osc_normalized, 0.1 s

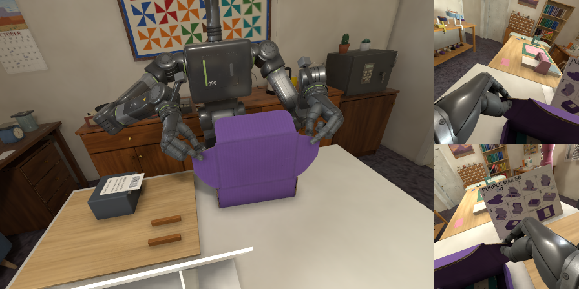R 545 -150 189, 44 63 -64, 83 -56 1, 0, tips 14 38 124, 17 51 125, 6 44 67, -10 40 60, -21 40 54. L 558 145 189, 39 -67 -64, -87 -49 -1, 0, tips 14 -41 124, 17 -52 125, 6 -43 67, -9 -40 59, -21 -40 54. Base. Camera 976 -146 458, -87 9 -49, 16 98 -10

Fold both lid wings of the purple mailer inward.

[-0.022, 0.006, -0.002, 0.000, 0.002, -0.102, 1.00, 0.000, -0.008, 0.007, 0.000, 0.007, 0.006, 0.000, 0.000, -0.006, 0.001, 0.005, -0.017, -0.002, 0.006, -0.004, -0.026, -0.005, -0.001, -0.004, -0.004, 0.103, 1.00, 0.000, 0.000, 0.000, 0.000, 0.000, 0.000, 0.000, 0.000, 0.000, 0.000, 0.000, 0.000, 0.000, 0.000, 0.000, 0.000, 0.000, 0.000]
